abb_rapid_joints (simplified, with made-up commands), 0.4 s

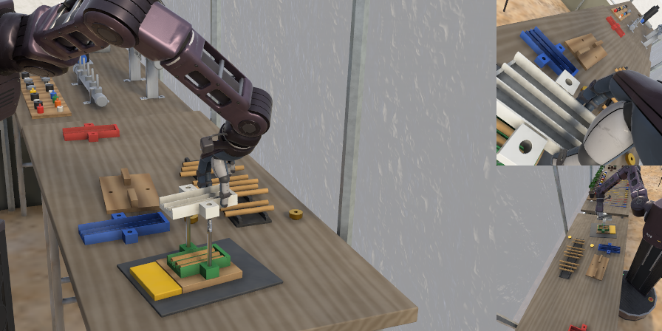R joints 58 137 -108 101 -25 60 59, 60 -484 155, 0 0 -100, 70 71 0, 52, tips 13 6 105, 20 71 105, 5 71 105, -8 34 48, -18 34 44. Torso joints 707. Base. Camera -1125 -852 676, 91 24 -35, 26 -97 2
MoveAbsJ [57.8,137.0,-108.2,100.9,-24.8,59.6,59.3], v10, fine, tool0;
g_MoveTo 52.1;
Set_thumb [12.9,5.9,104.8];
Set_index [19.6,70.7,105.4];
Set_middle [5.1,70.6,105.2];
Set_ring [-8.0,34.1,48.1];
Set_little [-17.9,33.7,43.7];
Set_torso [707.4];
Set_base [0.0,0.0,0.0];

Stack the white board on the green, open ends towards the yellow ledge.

MoveAbsJ [57.7,135.4,-109.2,100.2,-25.0,59.5,59.2], v20, fine, tool0;
g_MoveTo 37.3;
Set_thumb [14.4,37.8,98.7];
Set_index [18.5,53.9,103.6];
Set_middle [4.6,54.9,101.5];
Set_ring [-8.1,34.7,47.4];
Set_little [-17.9,34.7,42.7];
Set_base [0.1,0.1,0.0];
